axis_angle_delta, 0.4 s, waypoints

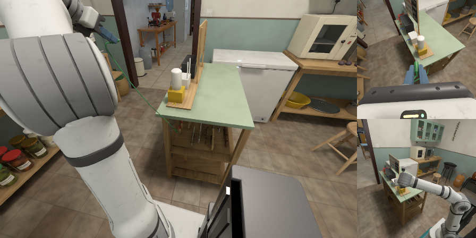R 331 -429 1263, -23 -71 -66, -95 32 -2, 12. Base. Head -75 40. Camera -54 68 1369, 20 -74 -64, -97 -26 0

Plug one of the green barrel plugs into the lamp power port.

position: 0.0 0.0 0.0; gripper: 0.0
base: 9.8 -0.4 -5.3
head: 0.1 0.0
